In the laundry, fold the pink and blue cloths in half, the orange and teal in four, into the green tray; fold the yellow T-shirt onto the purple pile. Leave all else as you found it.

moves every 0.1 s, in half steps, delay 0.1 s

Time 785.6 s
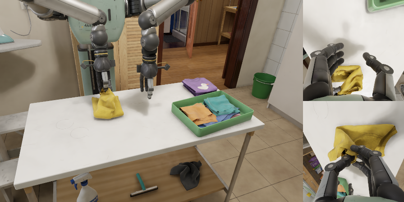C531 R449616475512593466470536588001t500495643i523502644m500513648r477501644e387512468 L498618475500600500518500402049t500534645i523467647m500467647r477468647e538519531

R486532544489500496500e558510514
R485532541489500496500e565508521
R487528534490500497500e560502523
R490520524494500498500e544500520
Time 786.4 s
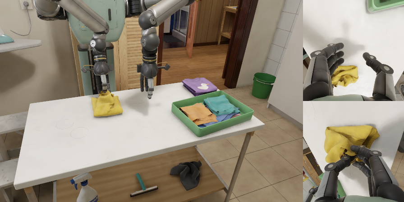C531 R445626487515588455471547583001t500495643i523502644m500513648r477501644e407512476 L498618475500600500518500402049t500534645i523467647m500467647r477468647e538519531

hold
hold
R496504505498500499500
R493510510
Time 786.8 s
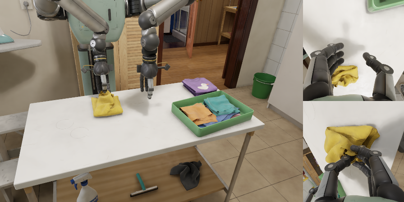C531 R445626487515588455472547583001t500495643i523502644m500513648r477501644e407512476 L498618475500600500518500402049t500534645i523467647m500467647r477468647e538519531

R489512513
R489512513498500499500
R490514512
R493512510
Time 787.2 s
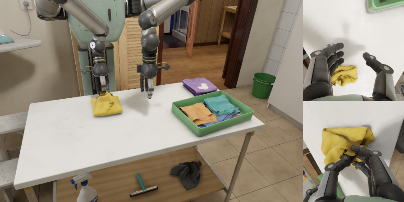C531 R443630490516587454472549583001t500495643i523501644m500513648r477501644e411514477 L498618475500600500518500402049t500534645i523467647m500467647r477468647e538519531

R496506507
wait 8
Rt500504498i500502501m500490497r500502501
R497500503t500499500i500505502m500494498r500505502
R497500503502500501500t500491502i500511503m500500499r500511503
